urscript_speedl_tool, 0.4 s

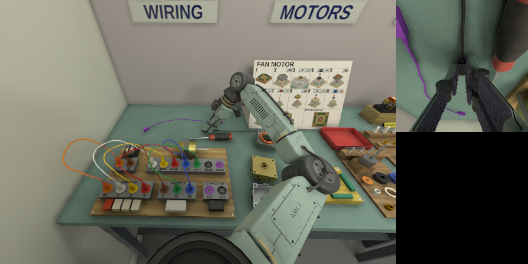R 48 479 539, -46 89 1, -2 0 -100, 10. Base. Camera 504, 0 69 73, 100 0 0

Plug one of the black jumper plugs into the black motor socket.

speedl(in_tool([-0.037, -0.004, -0.190, 0.00, 0.00, 0.00]), a=5)
rq_move(255)
set_base([0.000, 0.000, 0.000])
